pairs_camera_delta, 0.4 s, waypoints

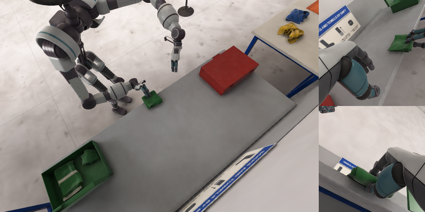R -93 -88 1330, 59 79 -19, 5 -27 -96, 5, tips 21 46 153, 31 71 155, 5 70 156. L 125 -325 1264, 6 57 82, 9 -82 57, 48, tips 21 -24 154, 30 -92 155, 6 -93 155. Base. Camera 1988, -7 -42 -90

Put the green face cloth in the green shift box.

R: position x=-1 y=-2 z=-2 rotation rx=+0.4 ry=-0.4 rz=+0.2 grip=-5 thumb thumb_x=+4 thumb_y=+33 thumb_z=-14 index index_x=-2 index_y=-22 index_z=-10 middle middle_x=+1 middle_y=-15 middle_z=-7 | L: position x=+0 y=+0 z=+0 grip=+1 thumb thumb_x=+0 thumb_y=+0 thumb_z=+0 index index_x=+0 index_y=-1 index_z=+0 middle middle_x=+0 middle_y=+0 middle_z=+0 | base forward=+0 left=+0 turn_left=+0.0
